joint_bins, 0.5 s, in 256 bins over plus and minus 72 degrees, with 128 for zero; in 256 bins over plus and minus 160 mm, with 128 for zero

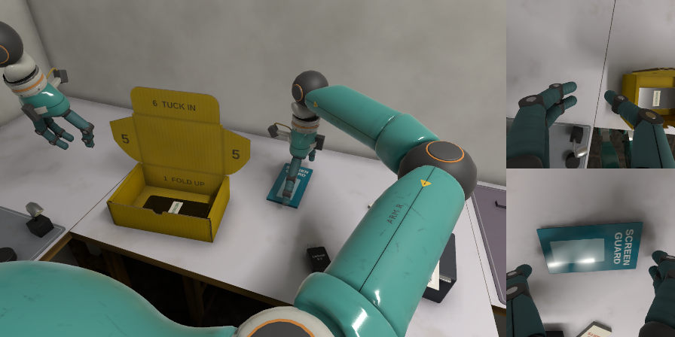R joints 119 62 -79 79 -82 89 -125, 614 -211 28, 1 0 -100, 98 -19 1, 126, tips 0 -91 134, 12 90 136, -12 90 136. L joints 142 96 -92 120 -77 79 -37, 498 270 137, 28 -8 -96, -2 -100 8, 40, tips 0 29 145, 12 -28 147, -12 -28 146. Torso joints 321. Base. Camera -5 -217 537, 77 15 -62, 20 -98 2

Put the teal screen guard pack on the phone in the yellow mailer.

124 126 127 128 126 124 129 255 128 128 128 128 128 128 128 128 128 128 128 128 128 128 128 128 81 128 128 128 128 128 128 128 128 128 128 128 128 128
